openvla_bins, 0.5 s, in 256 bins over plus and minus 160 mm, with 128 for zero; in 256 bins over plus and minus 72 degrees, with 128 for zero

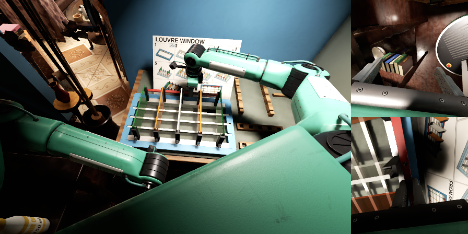R 76 -122 819, -1 56 83, 9 -82 56, 13. L -158 248 584, -48 52 70, 82 54 16, 110. Base. Head -24 56. Camera 713, 0 -56 -83

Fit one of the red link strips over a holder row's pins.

127 134 135 128 128 128 0 128 128 128 128 128 128 255 128 128 128 128 128
